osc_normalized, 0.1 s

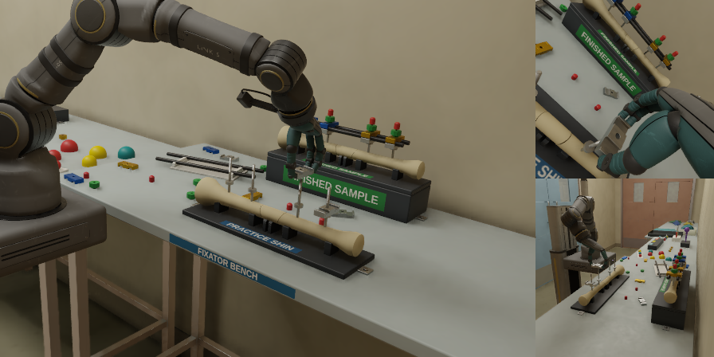R 358 -427 152, 0 0 -100, 100 0 0, 48, tips 13 8 104, 20 69 105, 5 68 105. Base. Camera -409 -929 423, 76 57 -31, 62 -78 7

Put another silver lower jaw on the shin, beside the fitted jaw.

[0.003, -0.001, -0.001, -0.022, 0.000, 0.000, 0.18, 0.000, 0.000, 0.000, 0.000, 0.000, 0.000, 0.000, 0.000, 0.000, 0.000, 0.000, 0.000]
